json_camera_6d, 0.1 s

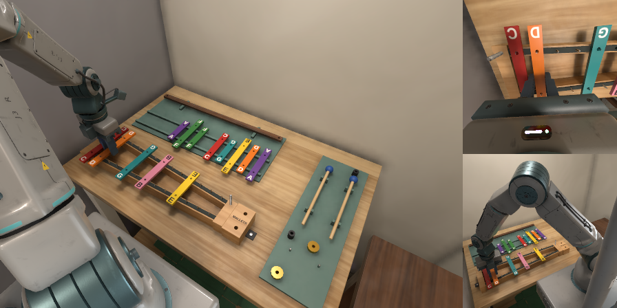R -360 -16 782, 0 69 72, 85 39 -37, 20. Camera 1436, 1 -68 -73
{"arm": {"position": [-0.360, -0.016, 0.782], "rotation": [0.533, -0.612, 0.584, 0.846, 0.388, -0.365], "gripper": 0.020}}

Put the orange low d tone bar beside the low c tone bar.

{"arm": {"position": [-0.360, -0.015, 0.783], "rotation": [0.532, -0.613, 0.584, 0.847, 0.387, -0.365], "gripper": 0.030}}
